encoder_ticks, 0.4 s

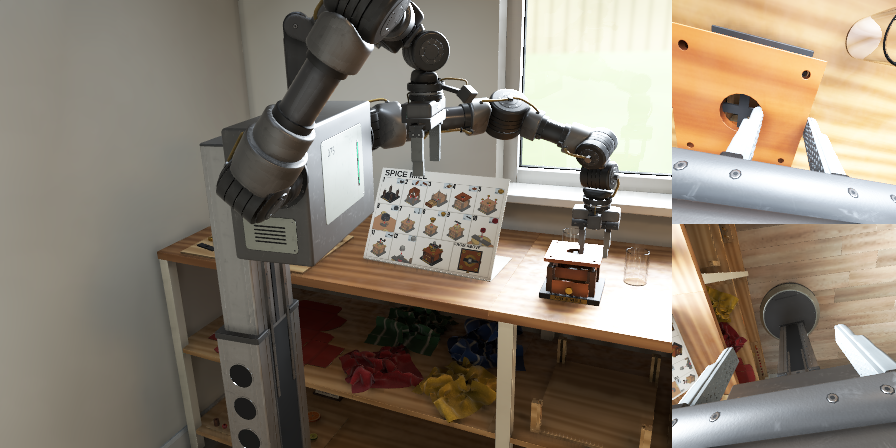R joints 142 7 -89 118 -66 47 -148, 317 -18 468, 0 0 -100, 0 -100 0, 110. L joints 94 36 -125 53 -65 21 16, 623 474 119, 0 0 -100, 100 -8 0, 45. Torso joints 828. Base. Camera 630 -1157 755, -39 86 -33, 92 39 -6
3659,2130,1033,3396,1298,2586,368,110,3119,2456,629,2650,1308,2292,2235,45,828,0,0,2048

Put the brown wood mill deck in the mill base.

3659,2130,1034,3396,1298,2586,368,110,3107,2453,630,2643,1317,2291,2235,36,828,0,0,2048
